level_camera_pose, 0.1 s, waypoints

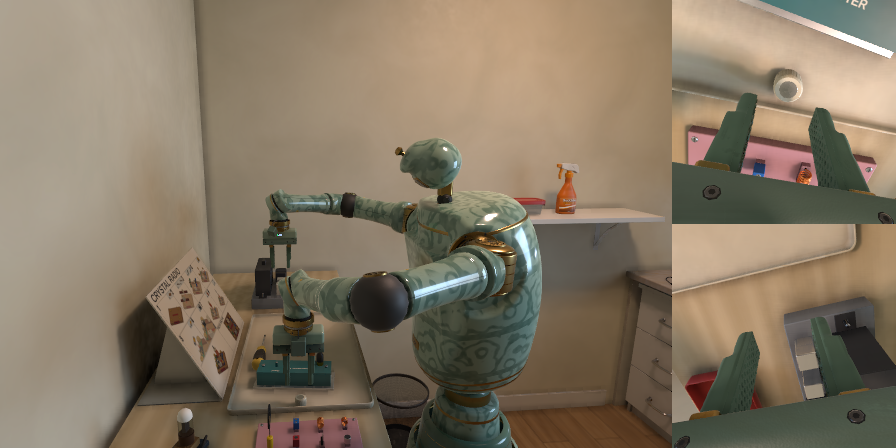R -186 420 1371, 0 100 0, -100 0 -8, 40. L -83 533 864, -1 100 -1, 100 1 8, 40. Base. Camera 605, 0 20 98, 100 0 0
R453605593500600500400500492040 L479633466499600499600501508040 B500500500

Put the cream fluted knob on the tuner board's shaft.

R454605593500600500400500492040 L479641466500600500600500506040
